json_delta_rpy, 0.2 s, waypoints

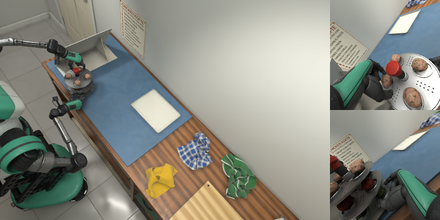R 484 94 53, 62 71 -33, 75 -66 1, 29, tips 15 16 124, 15 78 126, 7 43 74, -10 40 66, -22 39 59. L 561 198 163, 0 0 -100, -89 46 0, 32, tips 15 -14 124, 15 -79 125, 6 -44 74, -10 -40 66, -21 -39 60. Base. Camera 227 -820 1354, 42 31 -85, 74 -65 13

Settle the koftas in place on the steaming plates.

{"right": {"position": {"x": -17.7, "y": -19.2, "z": 1.7}, "rotation": {"roll": 0.3, "pitch": 0.0, "yaw": 0.0}, "grip": 0.31, "thumb": {"thumb_x": 0.1, "thumb_y": 0.1, "thumb_z": 0.0}, "index": {"index_x": 0.1, "index_y": 0.0, "index_z": 0.0}, "middle": {"middle_x": 0.0, "middle_y": 0.0, "middle_z": 0.1}, "ring": {"ring_x": 0.0, "ring_y": 0.0, "ring_z": 0.1}, "little": {"little_x": 0.3, "little_y": 0.1, "little_z": -0.4}}, "left": {"position": {"x": 0.3, "y": -0.9, "z": -0.3}, "thumb": {"thumb_x": 0.0, "thumb_y": -0.3, "thumb_z": 0.0}, "index": {"index_x": 0.0, "index_y": 0.3, "index_z": 0.0}, "middle": {"middle_x": 0.0, "middle_y": 0.0, "middle_z": -0.3}, "ring": {"ring_x": -0.5, "ring_y": 0.0, "ring_z": 0.1}, "little": {"little_x": 0.6, "little_y": -0.1, "little_z": 0.1}}, "base": {"forward": 0.0, "left": -0.1, "turn_left": 0.0}}
